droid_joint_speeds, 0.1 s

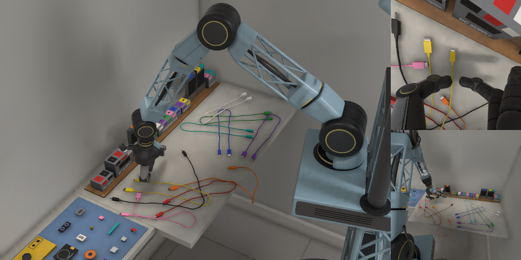R joints 3 49 6 103 -30 28 112, 737 -26 866, 6 -15 -99, 9 -98 16, 14, tips 0 -20 158, 30 121 160, 0 17 160, -30 125 157. Torso joints 592. Base. Camera 116 1435 2290, 22 -76 -61, -96 -27 -2

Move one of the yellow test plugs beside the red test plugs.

[-0.02, 0.09, -0.01, -0.11, 0.01, 0.01, -0.01, 0.91, 0.000, 0.000, 0.000, 0.000, 0.000, 0.000, 0.000, 0.000, 0.000, 0.000, 0.000, 0.000, 0.000, 0.000, 0.000, 0.00]
